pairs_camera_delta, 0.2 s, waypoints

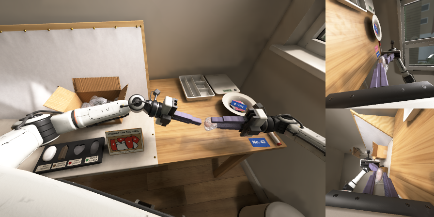R 211 59 503, -99 0 14, 10 67 73, 26. L 146 55 503, 94 28 17, 31 -62 -72, 0. Base. Head 15 48. Camera 530, 0 -67 -74

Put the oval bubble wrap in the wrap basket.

R: position x=+0 y=+0 z=+0 grip=-25 | L: position x=-2 y=+6 z=-8 grip=+30 | base forward=+0 left=+0 turn_left=+0.0
